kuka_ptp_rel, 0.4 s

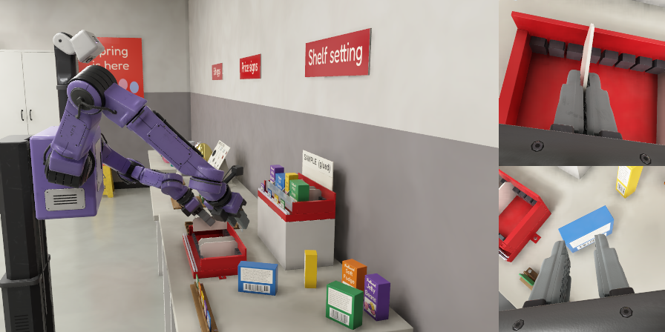R joints 164 36 -19 111 43 -38 84, 520 -349 248, 50 50 -71, 71 -71 0, 28. L joints 44 49 111 123 -10 92 45, 515 144 102, 68 0 -73, 0 -100 0, 7. Torso joints 787. Base. Camera 258 -1559 628, 23 96 -18, 97 -23 0

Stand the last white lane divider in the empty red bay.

R: PTP_REL {A1 -0.07, A2 0.04, A3 0.01, A4 -0.09, A5 0.00, A6 -0.06, A7 0.02}
L: PTP_REL {A1 -0.11, A2 -0.28, A3 -0.23, A4 -0.46, A5 -0.20, A6 -0.32, A7 0.22}
L: GRIP(0.5)
